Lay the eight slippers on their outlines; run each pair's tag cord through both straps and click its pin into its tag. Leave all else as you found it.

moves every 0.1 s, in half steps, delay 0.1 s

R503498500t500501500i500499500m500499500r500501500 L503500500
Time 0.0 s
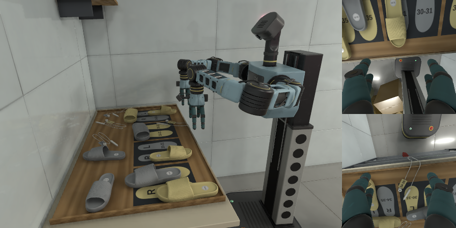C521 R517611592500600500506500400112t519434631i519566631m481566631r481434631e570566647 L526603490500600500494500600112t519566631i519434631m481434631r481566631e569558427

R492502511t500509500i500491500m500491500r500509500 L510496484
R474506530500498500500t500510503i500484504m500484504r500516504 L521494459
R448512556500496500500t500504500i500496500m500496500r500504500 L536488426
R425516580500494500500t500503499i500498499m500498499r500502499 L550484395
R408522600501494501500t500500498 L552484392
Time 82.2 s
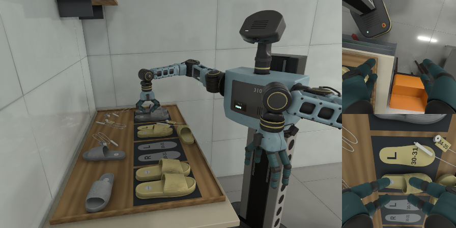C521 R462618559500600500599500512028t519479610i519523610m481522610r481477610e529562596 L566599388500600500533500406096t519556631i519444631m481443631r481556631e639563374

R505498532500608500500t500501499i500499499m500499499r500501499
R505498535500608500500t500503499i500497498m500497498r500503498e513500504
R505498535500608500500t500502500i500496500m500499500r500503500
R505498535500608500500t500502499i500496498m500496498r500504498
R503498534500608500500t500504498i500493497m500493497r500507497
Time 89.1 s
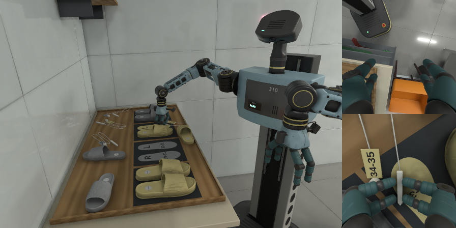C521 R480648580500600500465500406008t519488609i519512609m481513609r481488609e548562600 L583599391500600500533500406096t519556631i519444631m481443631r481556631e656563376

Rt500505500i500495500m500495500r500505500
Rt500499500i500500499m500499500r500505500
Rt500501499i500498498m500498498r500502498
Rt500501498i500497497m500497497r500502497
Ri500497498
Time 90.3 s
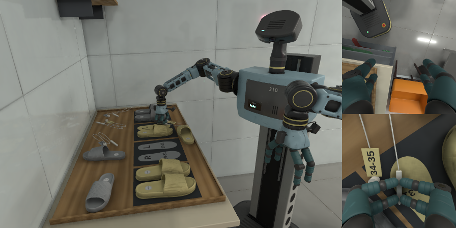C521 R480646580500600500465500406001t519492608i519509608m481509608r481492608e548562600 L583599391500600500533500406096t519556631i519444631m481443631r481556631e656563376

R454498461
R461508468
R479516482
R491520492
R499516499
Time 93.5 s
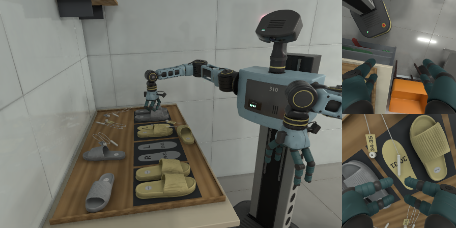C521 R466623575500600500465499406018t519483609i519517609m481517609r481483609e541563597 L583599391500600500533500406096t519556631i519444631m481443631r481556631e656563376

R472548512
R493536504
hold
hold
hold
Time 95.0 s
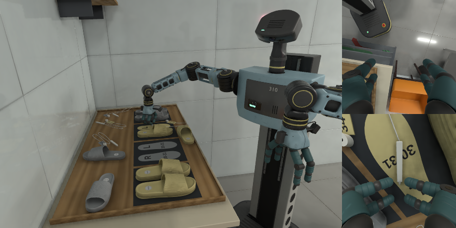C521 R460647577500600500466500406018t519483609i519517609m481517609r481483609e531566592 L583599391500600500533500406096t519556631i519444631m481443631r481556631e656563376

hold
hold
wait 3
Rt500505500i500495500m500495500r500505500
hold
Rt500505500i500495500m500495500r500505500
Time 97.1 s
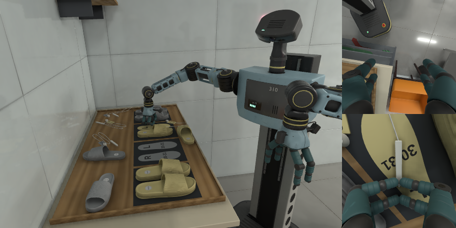C521 R461648577500600500466500406001t519492608i519509608m481507608r481494608e531566592 L583599391500600500533500406097t519557631i519444631m481443631r481556631e656563376

Lt500508500i500491500m500492500r500509500
Lt500507500m500493500
hold
Lr500502500
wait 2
R503472500 Lt500488500i500512500m500512500r500488500
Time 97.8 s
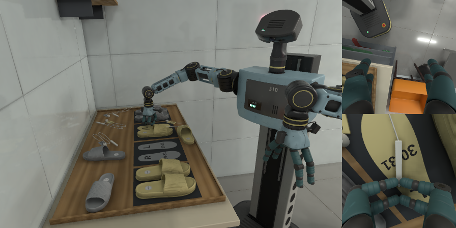C521 R461648577500600500466500406001t519492608i519509608m481507608r481494608e531566592 L583599391500600500533500406112t519566631i519434631m481434631r481566631e656563376

R503440500e517496511
R501396499e524496515 Lt500489499
R501364499 Lt500489500i500509499m500509499r500491499
R503342500 Lt500488497i500510499m500510499r500490499
R504332499 Lt500487492i500511497m500511497r500489498
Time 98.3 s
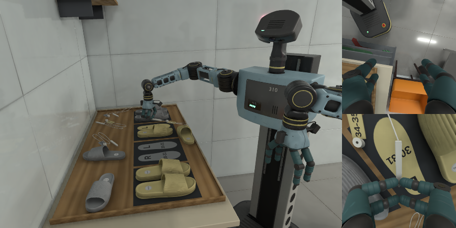C521 R460634577500600500466500406001t519492608i519509609m481507608r481494608e534565594 L583599391500600500533500406089t519552631i519447632m481447632r481554631e656563376

R508332491501496499500 Lt500485485i500511490m500511490r500489491
R515340476500492500500 Lt500485484i500515484m500515484r500485485
R535374439500478500500 Lt500488487i500515483m500515483r500484483
R555412400499462499500e494504497 Lt500494493i500512487m500512487r500487486
R570452370500452497500e494508497 Lt500497497i500508492m500508492r500492491
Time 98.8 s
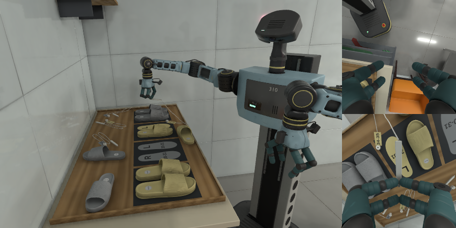C521 R462602574499600500470500405001t519492608i519509609m481507608r481494608e535563594 L583599391500600500533500406046t519529614i519467618m481467618r481534619e656563376

R577478358500446497500 Lt500498498i500503496m500503496r500497496
R582492350500444497500 Li500502498m500502498r500498498
R583498349499442499500 Lt500498499i500503499m500503499r500497499
R584500348499442499500 Lt500499500i500501500m500501500r500500499
R583500349499442499500 Lt500501500i500500499m500500499r500500499
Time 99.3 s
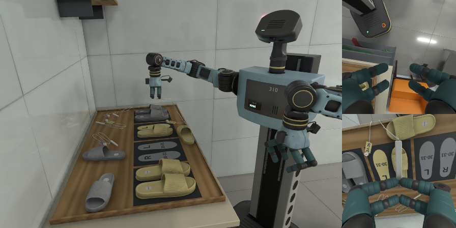C521 R477596545499600501506501400001t519492608i519508609m481507608r481494608e533564593 L583599391500600500533500406035t519525610i519474610m481474610r481526611e656563376

R583500349499442499500 Lt500501500
R583500349497442497500
R583500349497442497500
R584500348497442497500e415512398 Le500502500
R584500348499442499500e418510381
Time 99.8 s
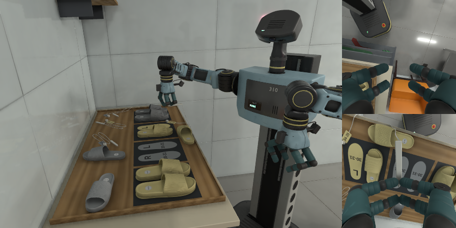C521 R494596514499600501546501411001t519492608i519508609m481507608r481494608e519566581 L583599391500600500533500406034t519525610i519475609m481475609r481525610e656563376

R584498350499442499500e425506365
R583498352499444499500e439494359
R580498360499446499500e453476365
R568500385499454499500e470468387
R551500413499466499500e485466415
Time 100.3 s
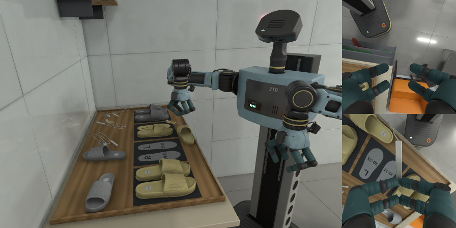C521 R510596483500600501577501436001t519492608i519508609m481507608r481494608e504566554 L583599391500600500533500406034t519525610i519475609m481475609r481525610e656563376

R532500450499480499500
hold
R506498494497496500500
hold
hold
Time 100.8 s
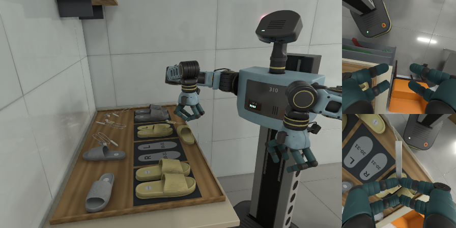C521 R516596471500600501586500449001t519492608i519508609m481507608r481494608e502561543 L583599390500600500533500406034t519525610i519475609m481475609r481525610e656563376

hold
hold
hold
R501500501
B500498497
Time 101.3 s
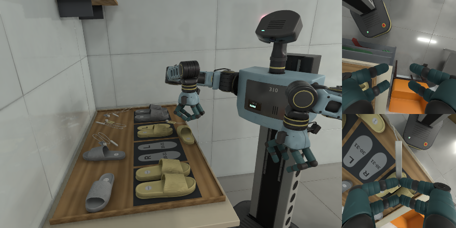C521 R516596471500600500586500449001t519492608i519508609m481507608r481494608e502561543 L583599390500600500533500406034t519525610i519475609m481475609r481525610e656563376

B499494488
B499488477
B498482467
B497477457
B496472448
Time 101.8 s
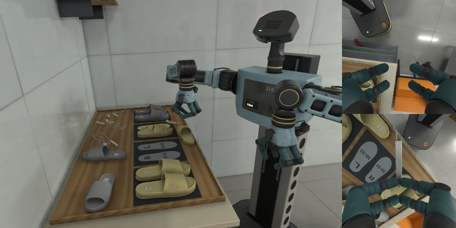C521 R513596481500600500583501444001t519492608i519508609m481507608r481494608e502562554 L574599396500600500527500404034t519525610i519475609m481475609r481525610e646563378

B496468439
B495464433
B494461427
B493459423
B493458421
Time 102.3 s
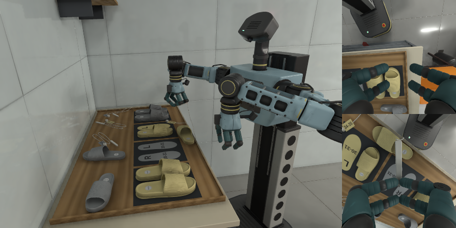C521 R502596522500600500568500427001t519492608i519508609m481507608r481494608e509562596 L543599426500600500505500400034t519525610i519475609m481475609r481525610e609563391

B493457420
B493458420
B493459421
B494460425
B495463430
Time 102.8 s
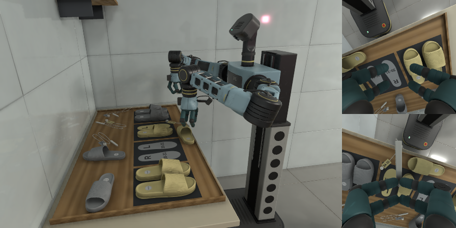C521 R504596577500600500544500410001t519492608i519508609m481507608r481494608e532561645 L515599473500600500475500403034t519525610i519475609m481475609r481525610e568563420

B495466436
B496470443
B497474452
B497480461
B498485471
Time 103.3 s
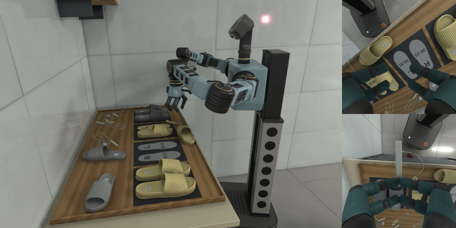C521 R516596617500600500522500402001t519492608i519509609m481507608r481494608e559562677 L503599513500600500454500411034t519525610i519475609m481475609r481525610e542563450

B499490482
B500496493
hold
hold
hold
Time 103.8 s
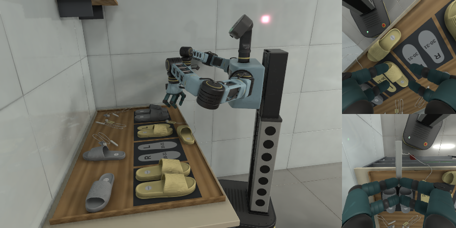C521 R521596627500600500516500401001t519492608i519509609m481507608r481494608e567562684 L501599524500600500449500414034t519525610i519475609m481475609r481525610e537563459

hold
hold
hold
hold
L500506523500498500500
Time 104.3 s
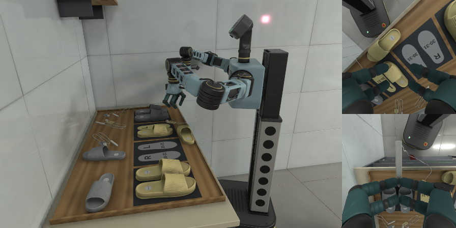C521 R520596626500600500516500401001t519492608i519509609m481507608r481494608e567562684 L501599524500600500449500414034t519525610i519475609m481475609r481525610e537563458

L498516551500496500500
L493528591500494500500
L490536619500490500500
L489542637500488500500
L489544646501488501500
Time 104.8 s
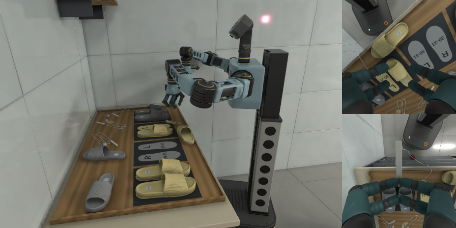C521 R520596626500600500516500401001t519492608i519509609m481507608r481494608e567561684 L500603535500600500452500412034t519525610i519475609m481475609r481525610e529564467

L489546649501488501500
L488546650501488501500
L489548651501488501500
L489550649503488503500
L490562633503490503500
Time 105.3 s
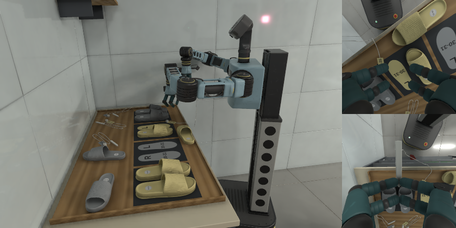C521 R520596626500600500516500401001t519492608i519509609m481507608r481494608e567561684 L497613566501600499460500409034t519525610i519475609m481475609r481525610e515566493

L493576610503492503500
L495578571
L498568534
L500544508
L501522499
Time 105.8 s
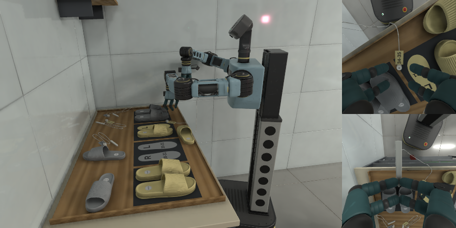C521 R520596627500600500516500401001t519492608i519509609m481507608r481494608e567561684 L495627587501600499464500407034t519525610i519475609m481475609r481525610e513572513

hold
hold
hold
hold
hold
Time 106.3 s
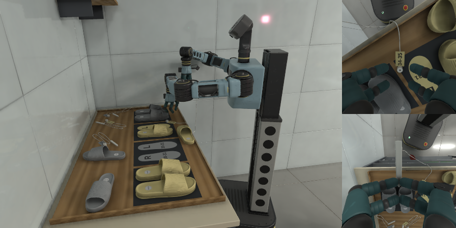C521 R520596627500600500516500401001t519492608i519509609m481507608r481494608e567561684 L495630588500600500464500407034t519525610i519475609m481475609r481525610e513573513

hold
L499520496500498500500
L496542493
L494568492
L497580492e503526503
L497574494e504528504
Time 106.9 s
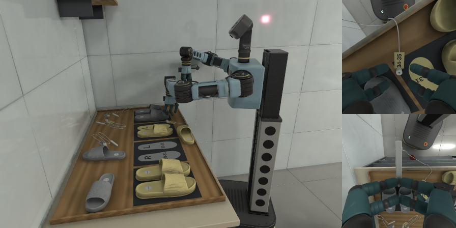C521 R520596627500600500516500401001t519492608i519509609m481507608r481494608e567561684 L494636587500600500465500406034t519525610i519475609m481475609r481525610e513576513

L500560497e504522504
L501542499
L503532497
hold
hold
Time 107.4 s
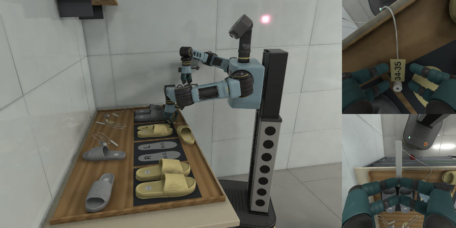C521 R520596627500600500516500401001t519492608i519509609m481507608r481494608e567561684 L494648587500600500465500406034t519525610i519475609m481475609r481525610e514581514

L501504499
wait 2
Lt500495500i500505500m500505500r500495500
L501502499
hold
Lt500495500i500505500m500505500r500495500
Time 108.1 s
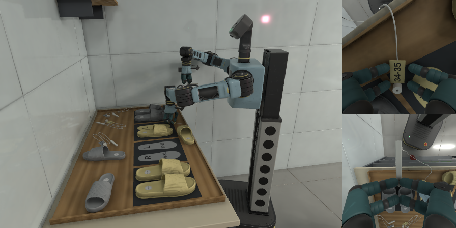C521 R521596627500600500516500401001t519492608i519509609m481507608r481494608e567561684 L494649586500600500465500406028t519522609i519478609m481478609r481523609e514581514

Lt500495500i500505500m500505500r500495500
Lt500495500i500505500m500505500r500495500
Lt500495500i500505500m500505500r500495500
L503500497t500495500i500505500m500505500r500495500
Lt500499500i500501500m500501500r500499500
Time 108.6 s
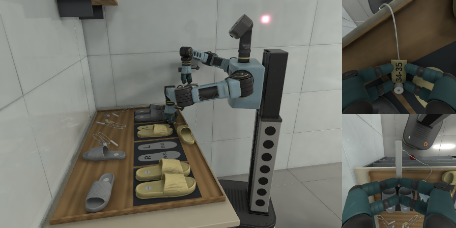C521 R521596627500600500516500401001t519492608i519509609m481507608r481494608e567561684 L494649587500600500465500406017t519516609i519483609m481483609r481516609e514581514

Lt500498498i500504498m500503498r500497498
Lt500496496i500506495m500506495r500495495
Lt500496497r500494496
Li500506496m500506496
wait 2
L503486494500502500500
Rt500502500i500496497 L500474489500508500500
L495470476500522500500
